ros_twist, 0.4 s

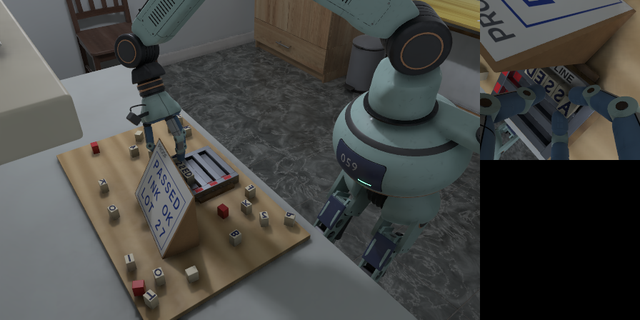R 433 -244 870, -2 49 -87, 4 -87 -49, 25, tips 0 -25 146, 16 10 147, -16 9 147. Base. Camera 723 435 1429, -45 -64 -62, -82 58 0

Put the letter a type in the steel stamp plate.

twist: {linear: {x: -0.001, y: 0.021, z: -0.010}, angular: {x: 0.00, y: 0.00, z: 0.00}}
gripper: {position: 0.010}
thumb: {thumb_x: 0.000, thumb_y: 0.000, thumb_z: 0.000}
index: {index_x: 0.000, index_y: 0.000, index_z: 0.000}
middle: {middle_x: 0.000, middle_y: 0.000, middle_z: 0.000}
cmd_vel: {linear: {x: 0.000, y: 0.000}, angular: {z: 0.000}}
